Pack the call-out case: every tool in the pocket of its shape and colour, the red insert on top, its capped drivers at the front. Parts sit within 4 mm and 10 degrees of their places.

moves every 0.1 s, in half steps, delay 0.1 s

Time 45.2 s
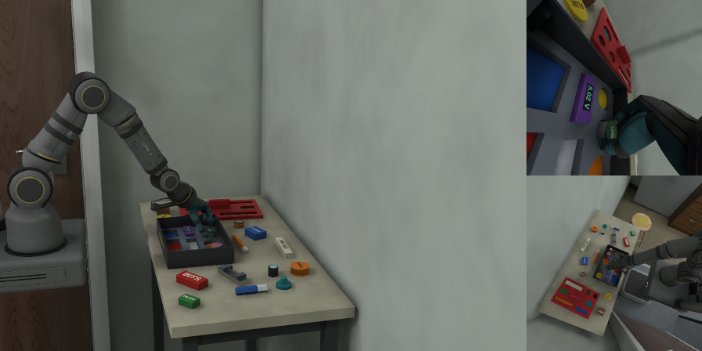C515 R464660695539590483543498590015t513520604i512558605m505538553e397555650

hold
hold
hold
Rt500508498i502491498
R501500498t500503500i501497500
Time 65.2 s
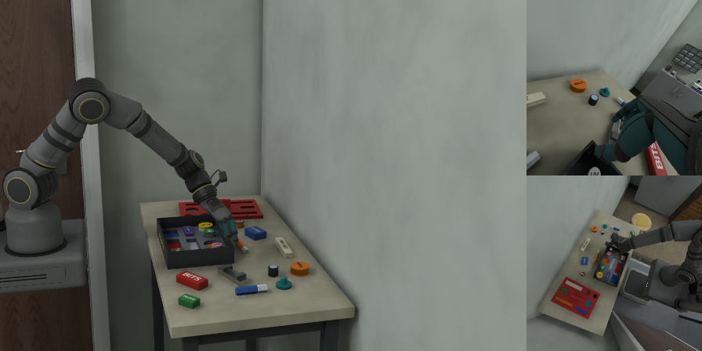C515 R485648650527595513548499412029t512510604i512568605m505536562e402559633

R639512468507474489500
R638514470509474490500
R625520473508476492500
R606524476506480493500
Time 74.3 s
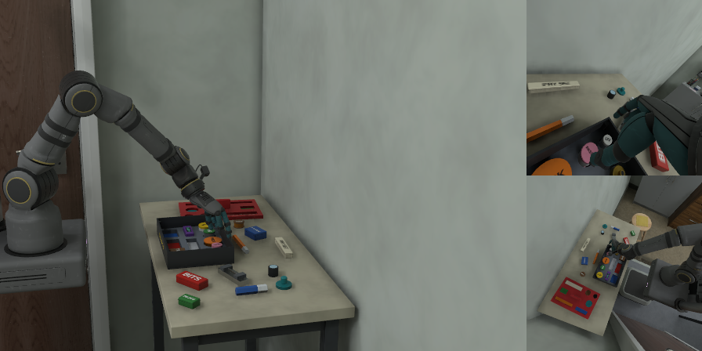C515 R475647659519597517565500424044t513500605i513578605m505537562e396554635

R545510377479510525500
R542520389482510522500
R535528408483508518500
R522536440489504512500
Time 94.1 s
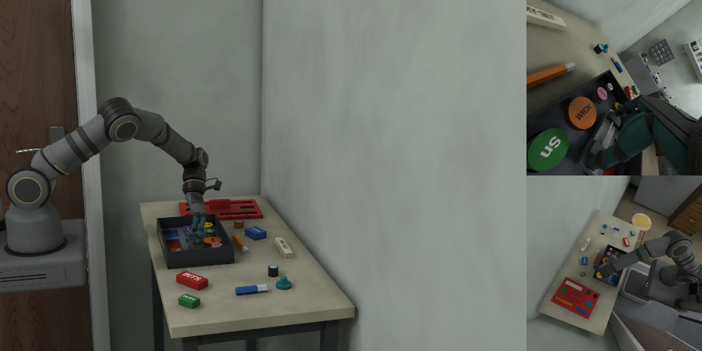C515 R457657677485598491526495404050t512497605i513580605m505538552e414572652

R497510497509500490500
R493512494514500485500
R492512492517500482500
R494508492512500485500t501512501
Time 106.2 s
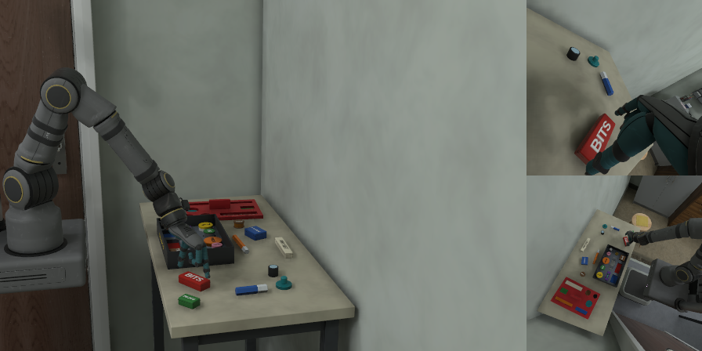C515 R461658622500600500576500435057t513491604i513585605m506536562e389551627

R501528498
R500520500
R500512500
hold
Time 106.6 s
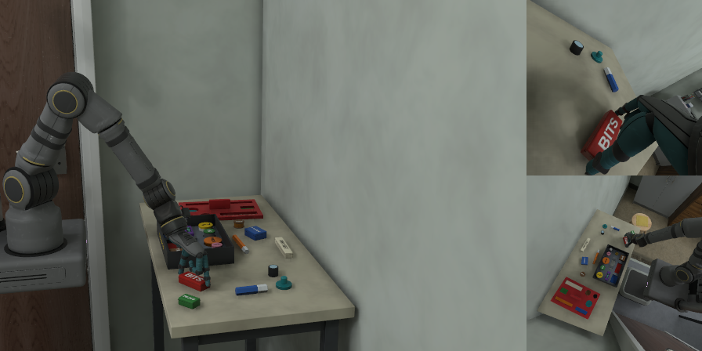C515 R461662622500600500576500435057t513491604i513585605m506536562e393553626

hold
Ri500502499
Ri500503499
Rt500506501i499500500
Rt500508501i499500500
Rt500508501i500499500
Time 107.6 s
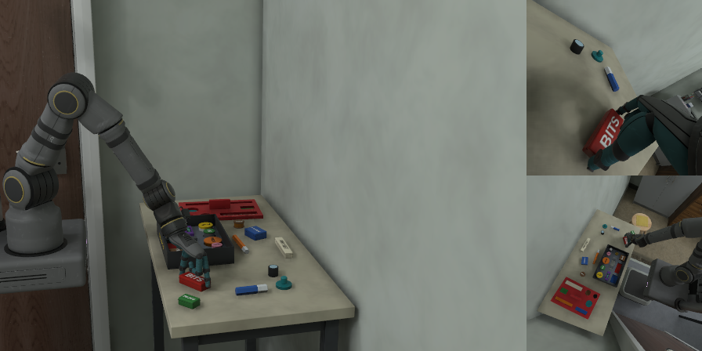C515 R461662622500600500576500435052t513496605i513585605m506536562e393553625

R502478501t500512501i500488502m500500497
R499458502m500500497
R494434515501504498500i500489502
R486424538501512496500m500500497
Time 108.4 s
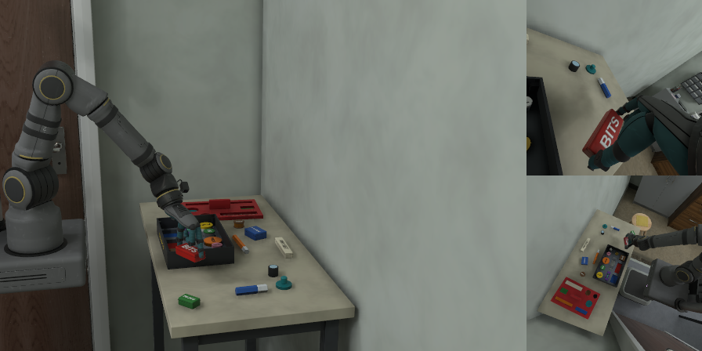C515 R457647634504600500566497425051t513497605i513584605m506537556e382547634

R455496623500538492500
R455504623500538492500m500501498
R455512625500538492500e571532527
R456520621500538492500
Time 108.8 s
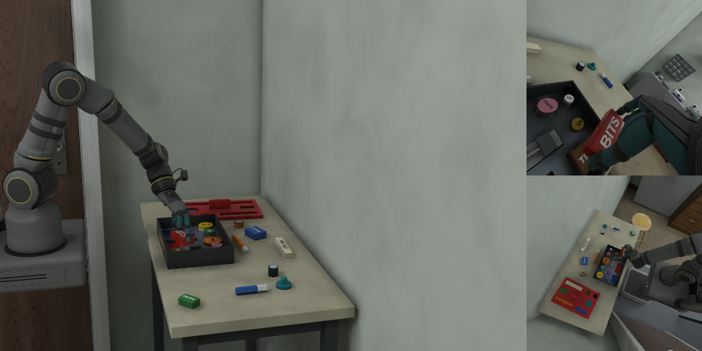C515 R450646653509600499549495413051t513497605i513584605m506537554e385548639

R462528606500534492500
R468536589498528493500
R478538560499520496500
R487536534
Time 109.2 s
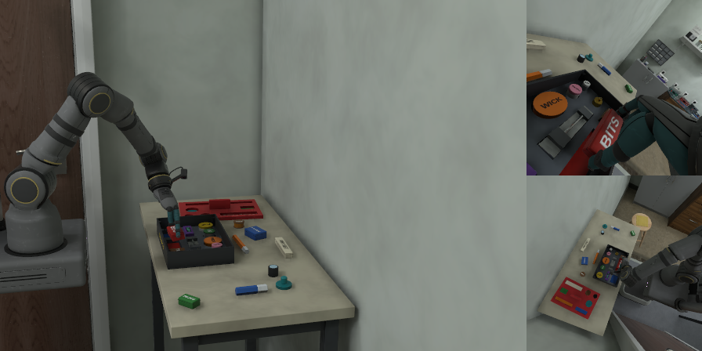C515 R443652674514599496528492404051t513497605i513584605m506538553e399556646

R496524514
R499510504500502500500
hold
hold
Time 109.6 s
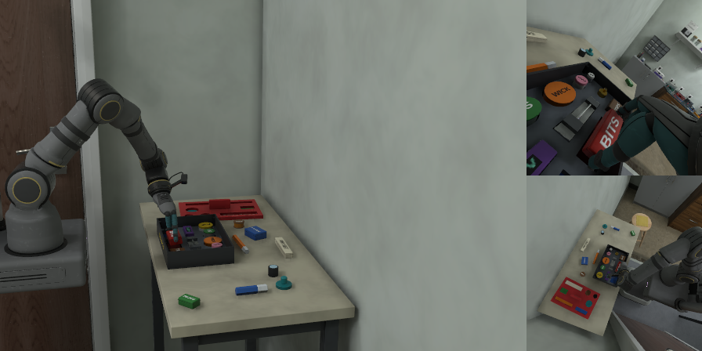C515 R442656677515599495524492403051t513497605i513584605m506538553e404561650

hold
R501504498502500501500
R500508500504500501500
R500510500
R500508500
R498506499t502511501
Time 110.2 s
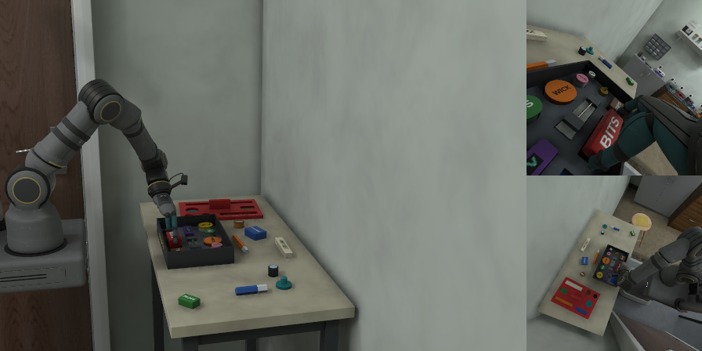C515 R442657678514599496524493403051t513497605i513584605m506538553e404561650

R498504501
R498506501500500506500
R502510501503500513500
R507512498507500520500
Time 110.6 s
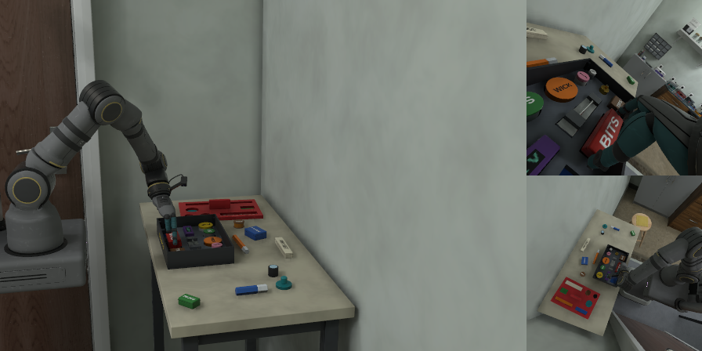C515 R441658678514599496524493403051t514497604i513584605m506538553e405561650

R509510496508500525500t500511501
R507506496506500518500
R505502497
R502500499501500502500
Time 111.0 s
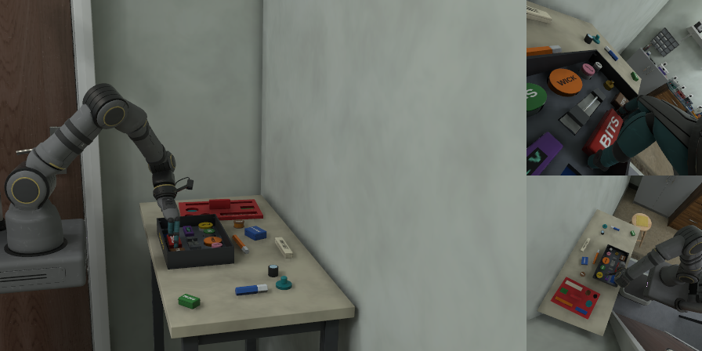C515 R442660678501600500524500403051t514497604i513584605m506538553e407563648

hold
hold
Rt499508501i500492502
R500500500t500503501i500497501
Rt500499500i500501500
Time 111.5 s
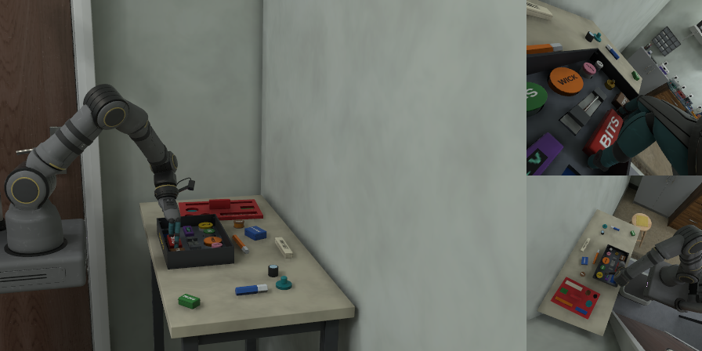C515 R442660678500600501524501403051t514497604i513584605m506538553e407563647

R500498500t500499500
R501496498t500499500i500502499
R501492498t500498500i500502499
R501488498t500497500i500503499
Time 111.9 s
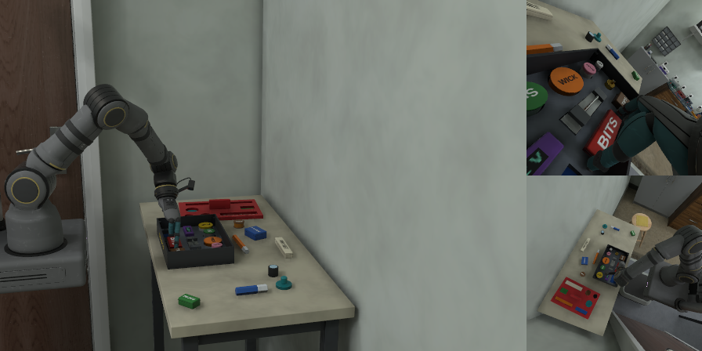C515 R442660678500600501524501403054t514495604i513585605m506538553e407563647

R500484500
R501484498t500498499i500503499m500500502
R501486498t500499500i500501500m500500505
R501490498m500500506
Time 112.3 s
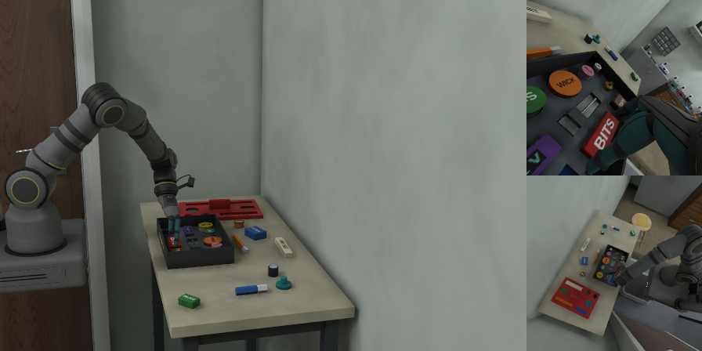C515 R442658678500600501524501403058t514492604i513587604m506538553e406562647

Rt499499500m500500505
Rm500500504
Rm500499504
hold
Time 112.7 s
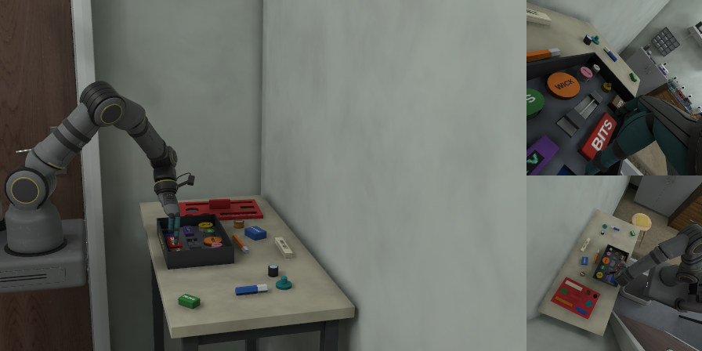C515 R442657678500600501524501403059t513491604i513587604m506537559e406562647

R502496499t500502501i500495501
R508480502t500508501i500493501
R519466507501498496500t500505501
R546462522503492490500i500496500
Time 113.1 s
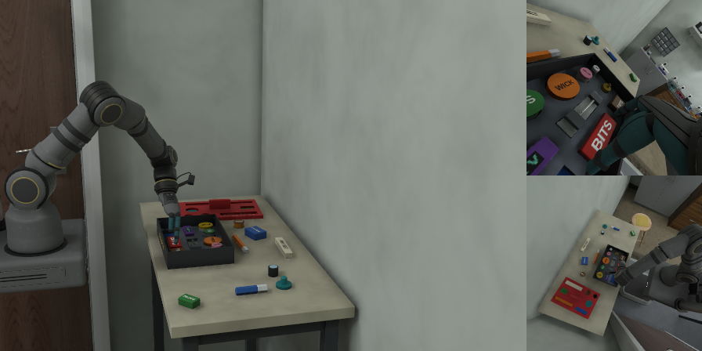C515 R442656678500600501524501403054t513492604i513583605m506536562e405561647

R577470537505484483500t500503500
R603480548506480477500
R616490553509478475500
R622496557511476474500t500501499
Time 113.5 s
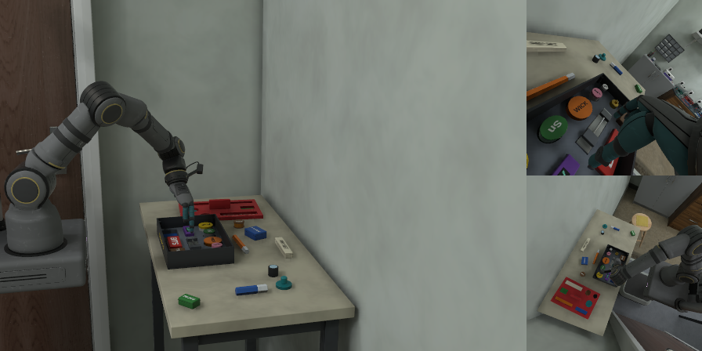C515 R454650683508600503531500405046t513498605i513579605m506536562e406562648

R625500558511476472500i500497500
R625506558513476473500t500506501i500493501m500500498
R624510555513476473500t500501500i500501500m499500500
R613516550512478476500
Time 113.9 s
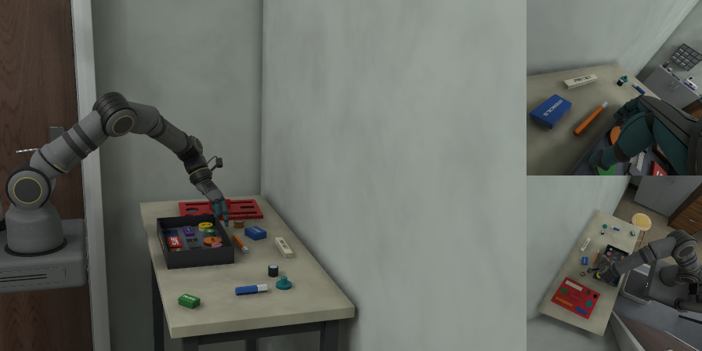C515 R476650693522597511544500410043t513500605i513576606m506536562e412570653

R597520542512480478500i500504499m500500501
R570524531510484484500
R546524520507490489500
R524518510504494493500
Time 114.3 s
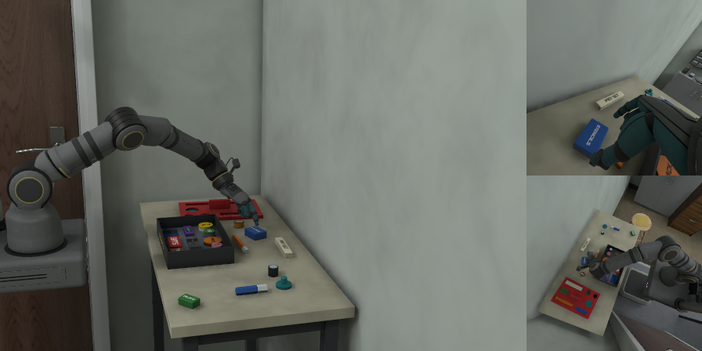C515 R494653702532593521554500416044t513500605i513578605m505536562e417580657

hold
hold
hold
R500508500
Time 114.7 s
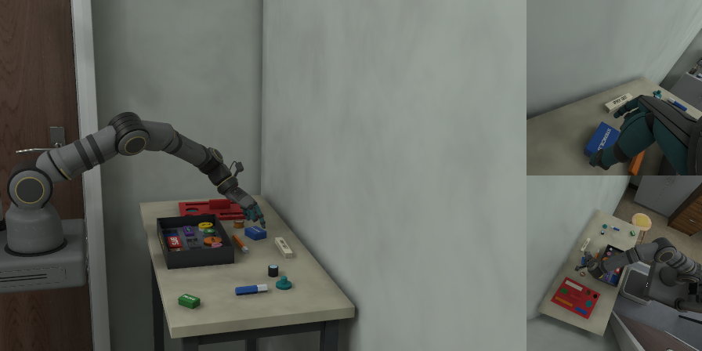C515 R497655703534591523557500418044t513500605i513578605m505536562e418582658

R500520500
R500528500
R500530500
R500524500
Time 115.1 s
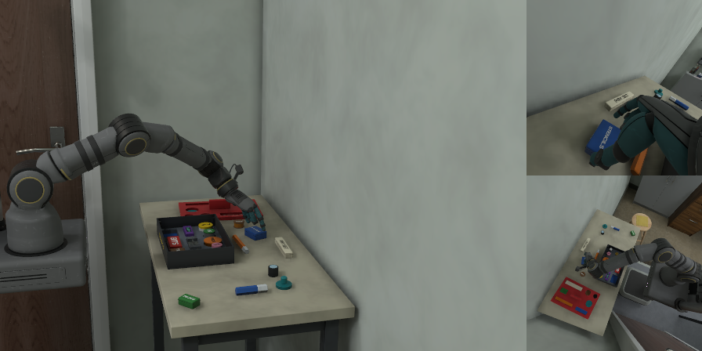C515 R497658703534591523557500418044t513500605i513578605m505536562e418584659

R501516498
R501508498
hold
hold
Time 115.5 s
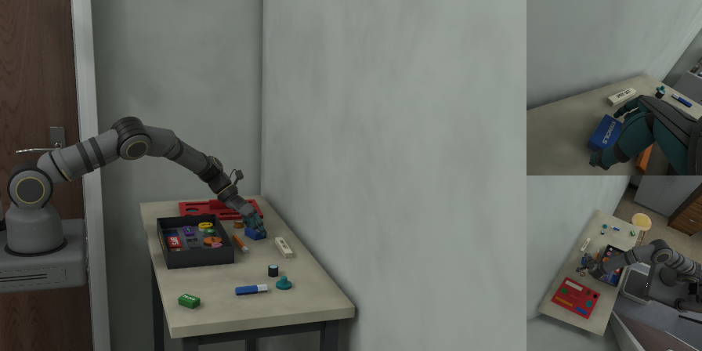C515 R497662703534591523557500418044t513500605i513578605m505536562e419585659

hold
Rt500502500i500496500
Rt500505500i500494500
Ri500494500
Rt500504500i500494500
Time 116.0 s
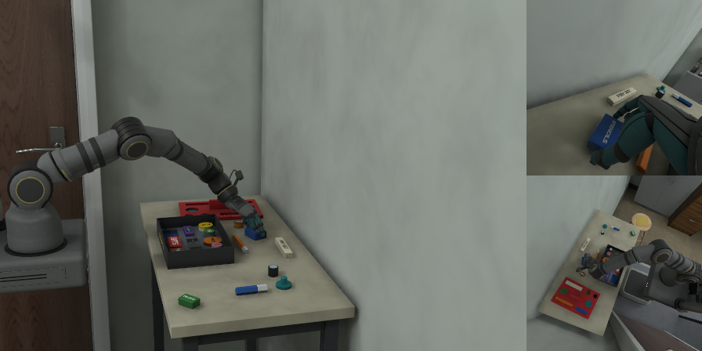C515 R497662703534591523557500418040t513503605i513574605m505536562e419585659

Rt500504500i500494500
Ri500494500
Rt500502500i500497500
Rt500506500i500493500m500500498
Rt500511500i501489500m500500497
hold
R499496498t500512499i501488499m500500497
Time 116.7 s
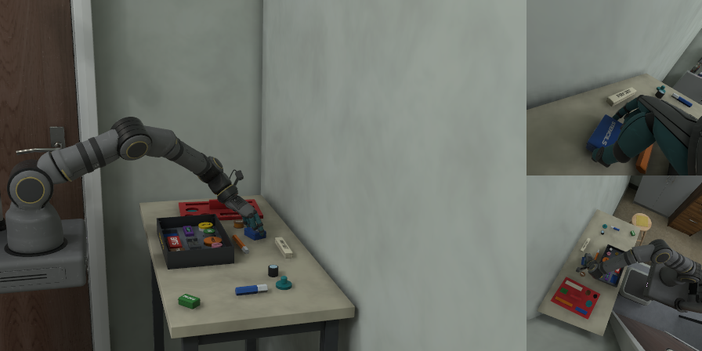C515 R497662703534591523557500418035t513505605i512570605m505536560e419585659

R494478498500494500500m500500497
R490458497501486498500
R478444496501470496500t501512500i501489499m500500497
R467442493501454496500
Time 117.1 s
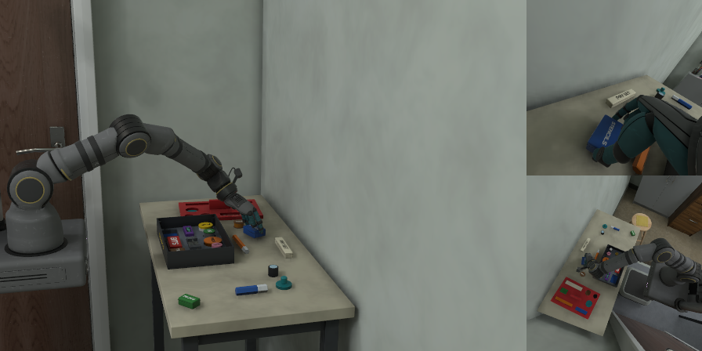C515 R496659703533591524559499419035t513505604i513569605m505536557e418582658

R457448491500442494500
R453456490498434493500m500500498
R451466491496432491500e456434441
R448472493496430491500
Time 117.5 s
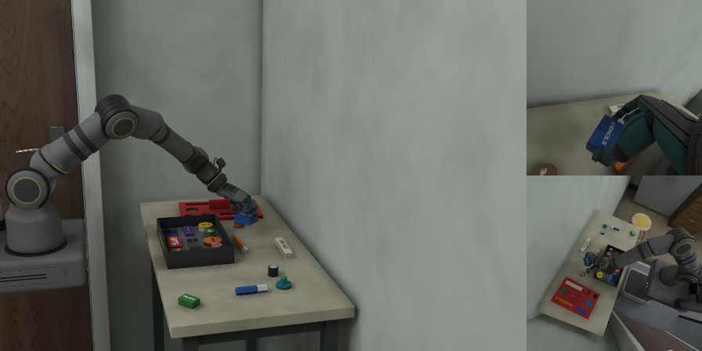C515 R490649703528590534581496442035t513505605i513569605m505537555e412568648

R448478493496430491500
R448480493496430493500m500501499
R450484493494432492500
R450486493494432492500
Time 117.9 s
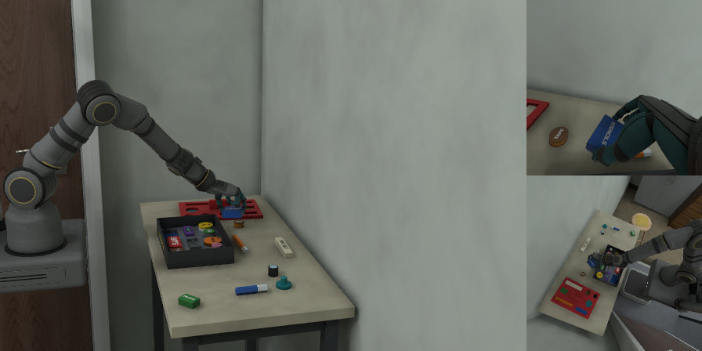C515 R480645702518590541598489481035t513505605i513569605m506537553e404559640

R450490493492430492500
R452492494491430494500
R452492494491430494500
R453494496493430494500
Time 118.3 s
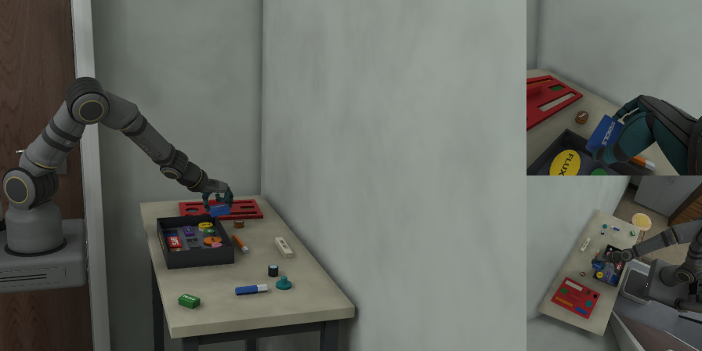C515 R471643701505591540596485523035t513505605i513569605m505538553e400557630

R453494496493430494500
R455496497493430496500
R455498497493430496500e511522468
R453500498492430498500
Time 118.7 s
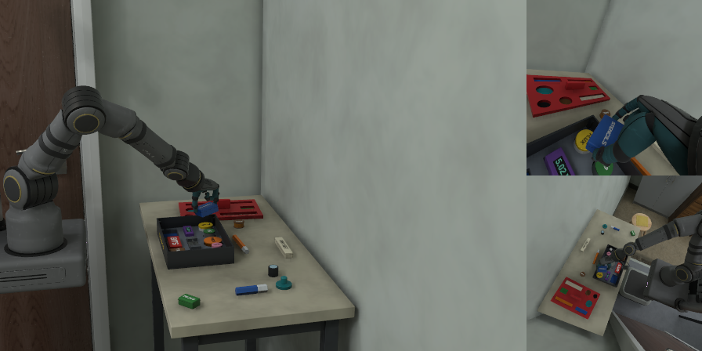C515 R462643700493593535580484558035t513505605i513569605m505538553e401561619

R453502498494430498500
R453504498494430500500
R453510498494430500500
R453514498495430503500
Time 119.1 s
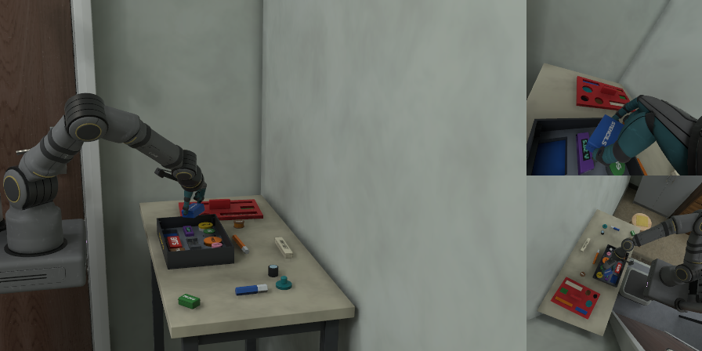C515 R452644699480595523544487589035t513505605i513569605m505538553e404564616

R452520500495430503500
R453524498495432505500
R455530499497438505500
R461536498497446505500
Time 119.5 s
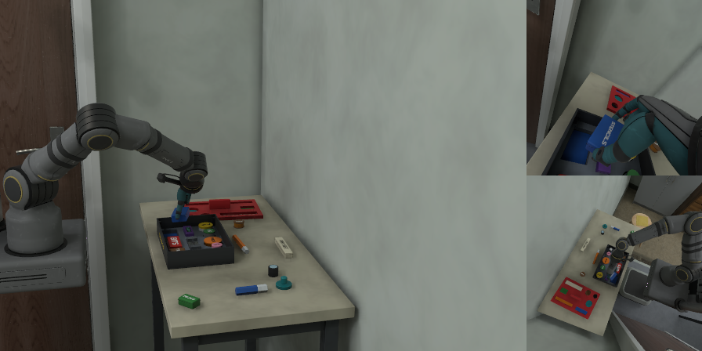C515 R443647699472595510503491600035t513505605i513569605m505538553e410570617

R471540499499460504500
R484538500499476502500
R492526500
R498512499500496500500
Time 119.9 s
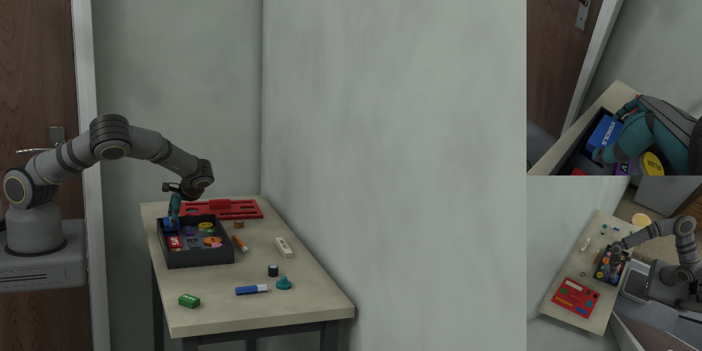C515 R437654698468595501476491597035t513505605i513569605m505538553e416576621

hold
R500498500
hold
R500500500498500499500
R499504502494502498500
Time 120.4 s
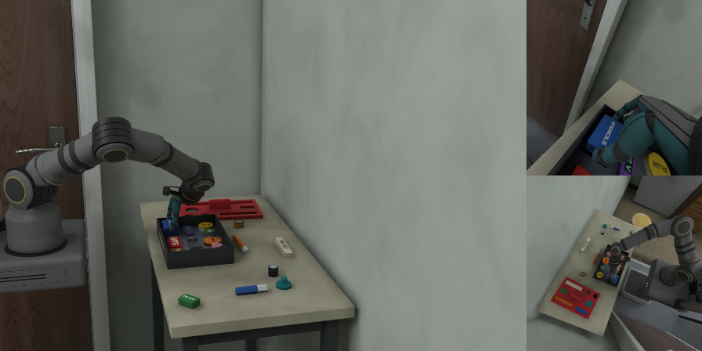C515 R437655698468595500474492596035t513505605i513569605m505538553e416577621

R499508504492502498500
R499508504492500498500
R498508499496500499500
R499506496
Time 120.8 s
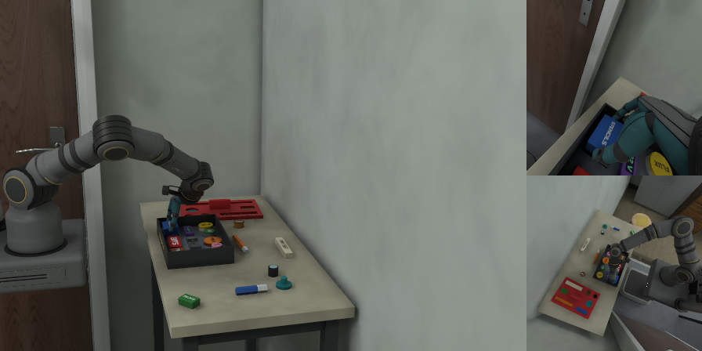C515 R437656699469595497475495597035t513505605i513569605m505538553e416577623

R497504495
R499506498495500503500
R500508500490500506500
R503512503484500512500
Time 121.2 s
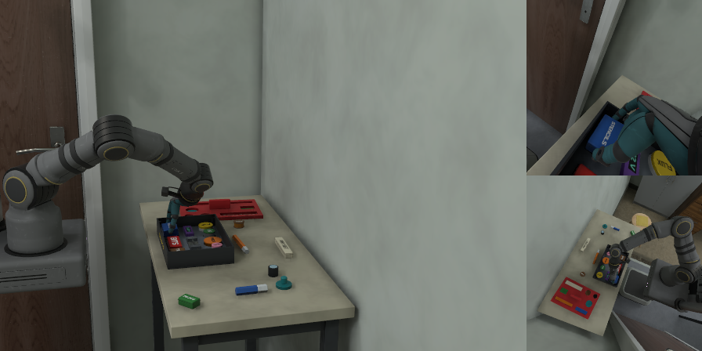C515 R436658698469595496475496597035t513505605i513569605m505538553e417577623

R505514505482500514500
R505510505487500511500
hold
hold
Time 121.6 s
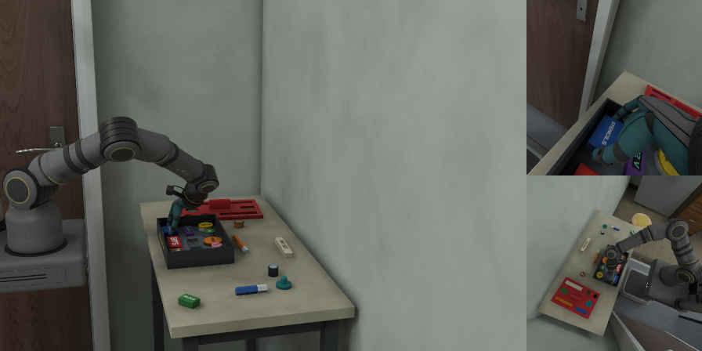C515 R437660699462592487475504597035t513506605i513569605m505538553e419579628

R500500500t502512500
hold
Rt501509500i500492499
Rt500503500i500497500
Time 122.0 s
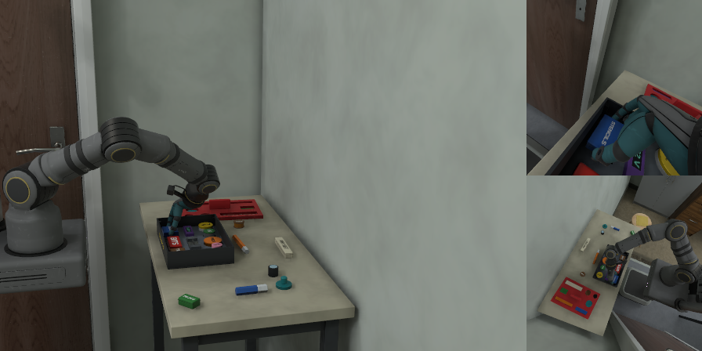C515 R437660699461591486475504597035t514505605i513569606m505538553e419579629

R500502500t499500500i500501500
Rt499499500i500501500
R500500500t500498500i500502500
R499496502t500497500i500503500
R499490502t500496500i500504500
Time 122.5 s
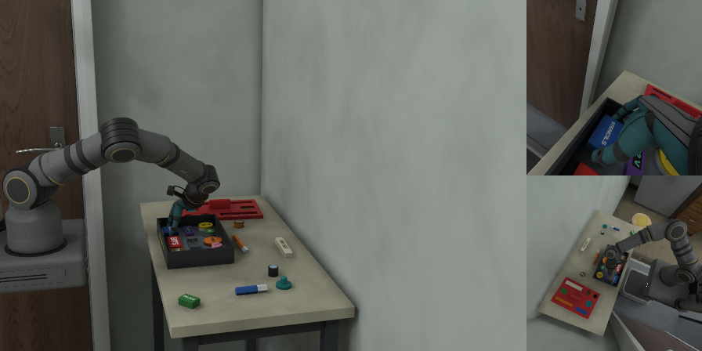C515 R437660699461591487475504597037t513504605i513570606m505538553e419579629

R499472502i500505500
R499448502t500499500
R501420502t500502500i500506499
R504404507500506500500
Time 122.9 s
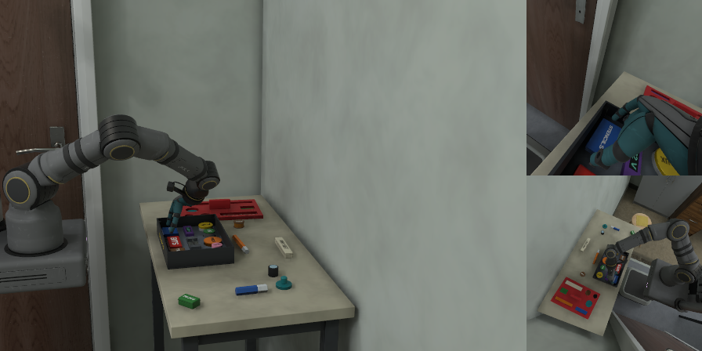C515 R437657699461591486475504597042t513500605i513572606m505538553e418577629

R517426529501526498500m500499504
R531462554502546494500m500498506
R541490571502560492500i500499500m500499507
R544500578502566492500m500500505
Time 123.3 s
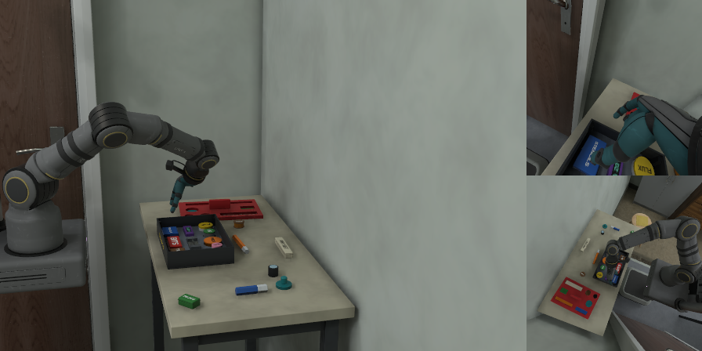C515 R439643703462592491488504599042t513502605i513577605m505536556e414570629

R544502578503568490500m500501504
R543504580503568490500
R543506580501568490500
R543506580498568491500
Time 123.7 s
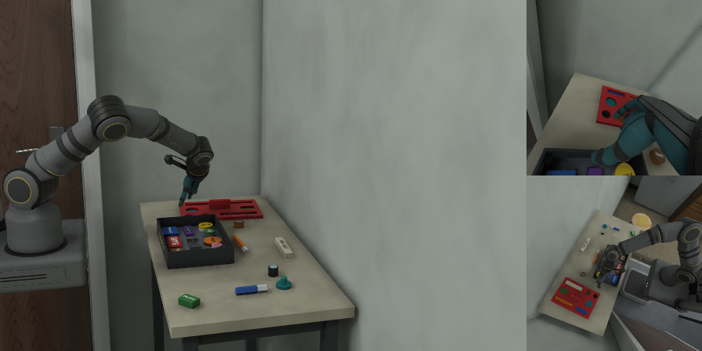C515 R447644718466594507528503596041t513502605i513576605m505537562e412567635

R543506580496568491500
R543506580496568491500
R541508581497568489500
R543508582494568490500
